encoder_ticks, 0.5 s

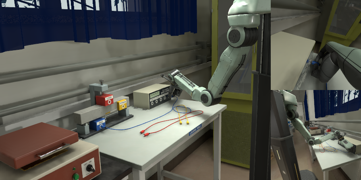R joints 68 25 88 -29 -80 77, 250 -659 880, 26 -32 -91, -78 -63 0, 0, tips 23 41 128, 25 67 131, 8 54 75, -13 52 67. Torso joints 624. Base. Camera 822 1206 1387, -15 -96 -22, -98 17 -6
2827,2327,3053,1721,1136,2929,0,23,41,128,25,67,131,8,54,75,-13,52,67,624,0,0,2048

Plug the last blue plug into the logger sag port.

2823,2341,3028,1718,1144,2936,0,28,68,112,31,42,113,8,54,76,-13,51,68,624,0,0,2048
